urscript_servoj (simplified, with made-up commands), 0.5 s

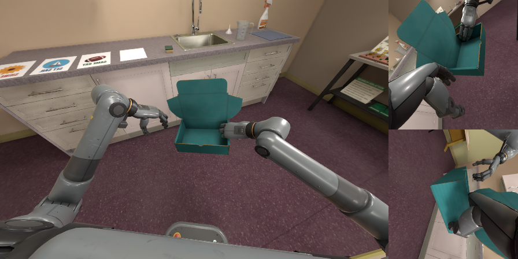R joints 16 58 -32 130 53 -47 -48, 533 -115 833, 64 2 -77, -3 100 1, 4, tips 16 39 122, 25 58 124, 6 60 124, -14 61 121. L joints 11 38 -1 130 61 -93 -12, 489 213 882, 1 0 -100, -63 77 -1, 64, tips 17 -7 123, 27 -87 125, 6 -87 125, -16 -87 121. Torso joints 556. Base. Head 6 49. Camera 127 9 1309, 66 6 -75, 10 -100 0
right: servoj([0.2769, 1.0055, -0.5598, 2.2742, 0.9318, -0.8217, -0.8434])
right: rq_move(245)
right: set_thumb([0.016, 0.039, 0.122])
right: set_index([0.025, 0.058, 0.124])
right: set_middle([0.006, 0.060, 0.124])
right: set_ring([-0.014, 0.061, 0.121])
left: servoj([0.1902, 0.6630, -0.0148, 2.2756, 1.0640, -1.6156, -0.2161])
left: rq_move(84)
left: set_thumb([0.017, -0.007, 0.123])
left: set_index([0.027, -0.087, 0.125])
left: set_middle([0.006, -0.087, 0.125])
left: set_ring([-0.016, -0.087, 0.121])
set_torso([0.556])
set_base([0.000, 0.000, 0.0000])
set_head([0.0973, 0.8499])

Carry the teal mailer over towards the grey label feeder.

right: servoj([0.2743, 1.0078, -0.5566, 2.2737, 0.9381, -0.8173, -0.8467])
right: rq_move(254)
right: set_thumb([0.020, 0.062, 0.111])
right: set_index([0.024, 0.045, 0.118])
right: set_middle([0.006, 0.053, 0.121])
right: set_ring([-0.014, 0.056, 0.119])
left: servoj([0.1917, 0.6631, -0.0171, 2.2749, 1.0627, -1.6156, -0.2151])
left: rq_move(85)
left: set_ring([-0.016, -0.088, 0.121])
set_base([0.144, -0.014, -0.2000])
set_head([0.0949, 0.8494])
